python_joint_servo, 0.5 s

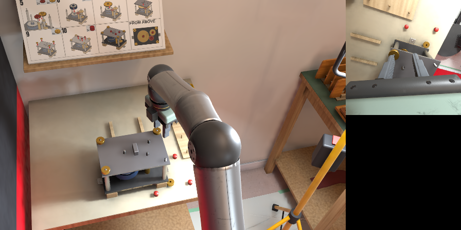R joints 18 30 2 87 -4 63 73, 576 -178 182, 0 -5 -100, -100 -4 0, 38. Torso joints 532. Base. Camera -40 268 1100, 52 -41 -74, -56 -82 6
arm.servo_j([0.322, 0.523, 0.027, 1.511, -0.064, 1.093, 1.266])
arm.gripper.move(0.038)
torso.move(0.532)
base.move(0.000, 0.000, 0.000)

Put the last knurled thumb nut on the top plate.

arm.servo_j([0.448, 0.351, 0.168, 1.767, -0.181, 0.896, 0.644])
